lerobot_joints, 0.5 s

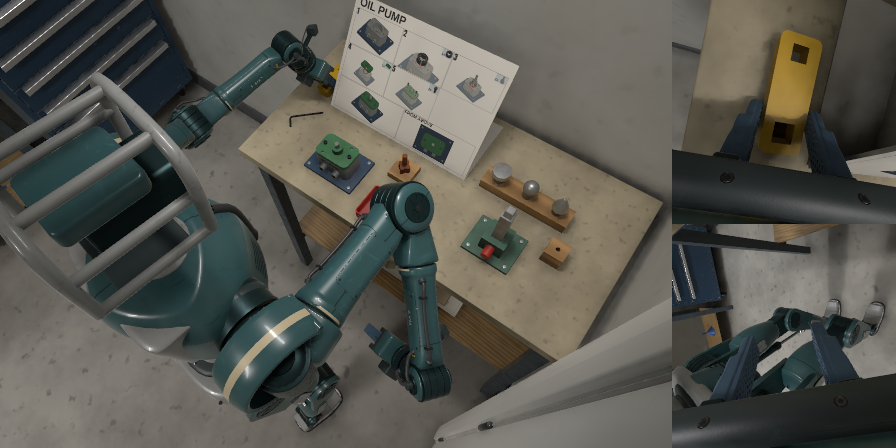R joints 90 -12 132 133 -79 -97 43, 223 -252 45, 9 65 -75, 23 -75 -62, 50. L joints 42 30 -23 65 -139 73 17, 632 342 24, 43 -9 -90, 15 -97 18, 42. Torso joints 495. Base. Camera 70 -419 1100, 23 36 -90, 72 -69 -9
{"right_j1.pos": 90.1, "right_j2.pos": -12.0, "right_j3.pos": 131.9, "right_j4.pos": 133.4, "right_j5.pos": -79.1, "right_j6.pos": -96.9, "right_j7.pos": 43.1, "right_grip.pos": 46, "left_j1.pos": 41.8, "left_j2.pos": 30.3, "left_j3.pos": -23.1, "left_j4.pos": 65.4, "left_j5.pos": -139.0, "left_j6.pos": 73.2, "left_j7.pos": 16.7, "left_grip.pos": 38, "t1.pos": 494.6, "forward.pos": 0.0, "left.pos": 0.0, "turn_left.pos": 0.0}

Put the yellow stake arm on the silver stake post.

{"right_j1.pos": 90.1, "right_j2.pos": -12.0, "right_j3.pos": 131.9, "right_j4.pos": 133.5, "right_j5.pos": -79.1, "right_j6.pos": -96.9, "right_j7.pos": 43.0, "right_grip.pos": 46, "left_j1.pos": 41.5, "left_j2.pos": 31.2, "left_j3.pos": -22.8, "left_j4.pos": 67.8, "left_j5.pos": -138.6, "left_j6.pos": 74.6, "left_j7.pos": 17.5, "left_grip.pos": 0, "t1.pos": 494.6, "forward.pos": -0.1, "left.pos": -0.1, "turn_left.pos": 0.0}
